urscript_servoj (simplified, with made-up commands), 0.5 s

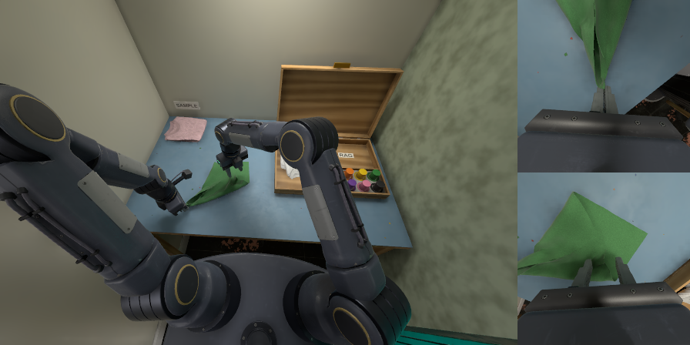R joints -36 70 3 63 -22 60 9, 499 148 51, 1 1 -100, 65 -76 0, 44. L joints 7 22 -22 130 -6 19 -71, 326 312 37, 9 -10 -99, -74 -67 0, 2. Torso joints 465. Base. Head 5 55. Camera 45 8 708, 57 5 -82, 9 -100 0
right: servoj([-0.6196, 1.2296, 0.0607, 1.0982, -0.3846, 1.0457, 0.1625])
right: rq_move(154)
left: servoj([0.1294, 0.3758, -0.3902, 2.2615, -0.0991, 0.3331, -1.2393])
left: rq_move(251)
set_torso([0.465])
set_base([0.000, 0.000, 0.0000])
set_head([0.0882, 0.9612])

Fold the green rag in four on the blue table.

right: servoj([-0.6136, 1.2922, 0.0462, 1.0766, -0.3866, 1.0200, 0.1771])
right: rq_move(189)
left: rq_move(252)
set_base([0.000, 0.000, 0.0001])
set_head([0.0857, 0.9614])
